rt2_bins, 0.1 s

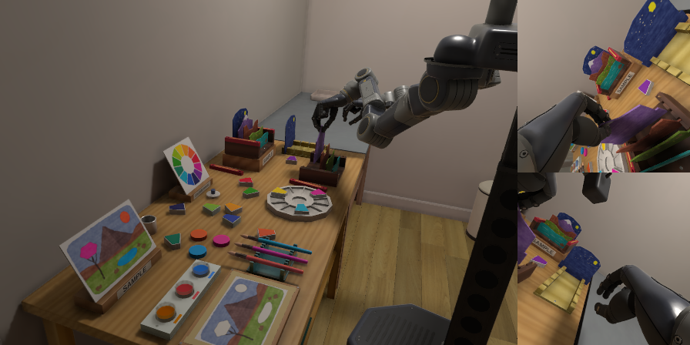R 530 -341 152, 48 12 -87, 84 22 49, 13, tips 15 33 125, 24 61 125, 7 61 125, -10 41 66, -21 39 60. L 522 -65 183, -4 45 -89, -96 -27 -9, 0, tips 15 -41 124, 24 -53 125, 6 -55 125, -10 -42 56, -22 -42 51. Base. Camera -83 1232 621, 51 -76 -41, -82 -58 4

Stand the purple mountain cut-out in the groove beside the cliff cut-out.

0 128 128 128 128 128 128 220 128 128 128 128 128 128 128 128 128 128 128 128 128 128 128 128 129 125 128 128 128 255 128 128 128 128 128 128 128 128 128 128 128 128 128 128 128 128 128 128
